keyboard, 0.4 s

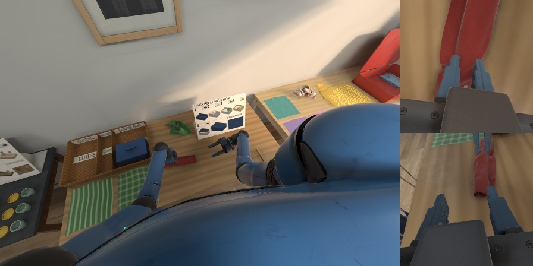R 81 827 362, -87 37 -31, -34 0 94, 56. L -178 910 328, 19 98 3, 22 -1 -98, 20. Base. Camera 1726, 0 85 52, 100 0 0

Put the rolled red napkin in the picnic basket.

L> d13 r1 k2 e1 j7 z32
